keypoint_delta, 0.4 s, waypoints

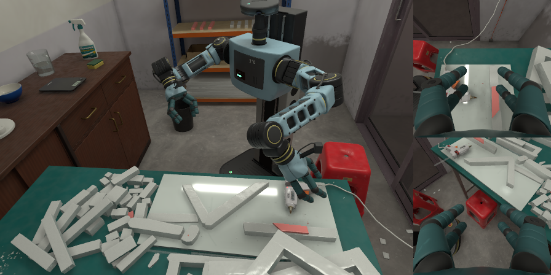R -123 554 885, 40 72 -57, -82 0 -57, 59, tips 19 -38 131, 19 38 131, -19 37 131, -19 -38 131. L 252 563 491, 63 77 -11, -16 -1 -99, 52, tips 19 34 131, 19 -34 131, -19 -34 131, -19 34 131. Camera 734, -5 60 80, 100 8 0

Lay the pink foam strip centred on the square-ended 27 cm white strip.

R500500500t500501500i500500500m500500500r500500500 L500496502503499507500498498t500500500i500500500m500500500r500500500
